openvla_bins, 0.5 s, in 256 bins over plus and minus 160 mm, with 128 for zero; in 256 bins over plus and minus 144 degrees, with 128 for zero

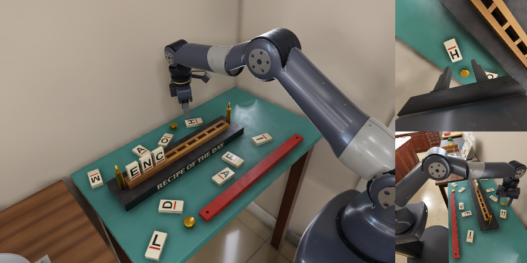R -43 -77 972, 8 75 66, 17 64 -75, 50. Camera 626, -3 -78 -62

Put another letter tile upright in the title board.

133 135 152 127 129 124 115
